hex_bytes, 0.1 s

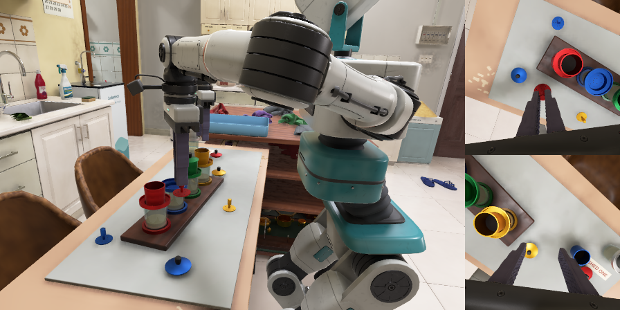R -100 283 1044, 0 100 -1, -37 0 93, 65. L -102 258 588, 0 100 0, -37 0 93, 10. Base. Camera 439, 1 32 95, 100 -4 0

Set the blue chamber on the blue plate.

7AE9148638008008007E487B8B47B3800800800F0C800800800
